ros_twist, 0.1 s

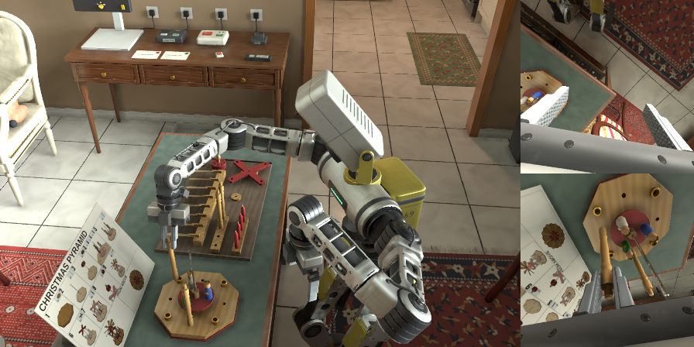R 585 -119 1027, 15 30 -94, -88 47 1, 16. L 311 230 1150, 0 0 -100, 0 100 0, 110. Base. Camera 657 1003 2097, -24 -76 -60, -95 32 -2

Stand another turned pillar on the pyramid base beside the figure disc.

right_twist: {linear: {x: 0.059, y: 0.054, z: -0.085}, angular: {x: 0.04, y: -0.02, z: -0.10}}
right_gripper: {position: 0.000}
left_twist: {linear: {x: 0.000, y: 0.000, z: 0.000}, angular: {x: 0.00, y: 0.00, z: 0.00}}
left_gripper: {position: 0.110}
cmd_vel: {linear: {x: 0.000, y: 0.000}, angular: {z: 0.00}}
